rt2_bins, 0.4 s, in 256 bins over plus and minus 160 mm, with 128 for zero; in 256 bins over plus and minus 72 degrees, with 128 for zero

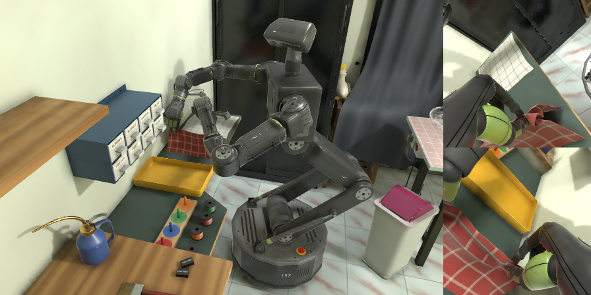R 522 -63 816, 13 -3 -99, 33 95 1, 0, tips 14 40 124, 16 55 124, 6 45 65, -10 43 58, -22 41 53. L 366 -10 815, 14 -4 -99, 33 94 1, 0, tips 15 -38 123, 16 -54 124, 6 -45 65, -10 -43 58, -22 -41 52. Base. Camera 352 1298 1574, -3 -85 -53, -100 3 0

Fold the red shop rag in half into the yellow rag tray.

0 135 155 174 128 128 129 255 128 128 128 128 128 128 128 128 128 128 128 128 128 128 128 136 154 174 128 128 129 254 128 128 128 128 128 128 128 128 128 128 128 128 128 128 128 128 128 128
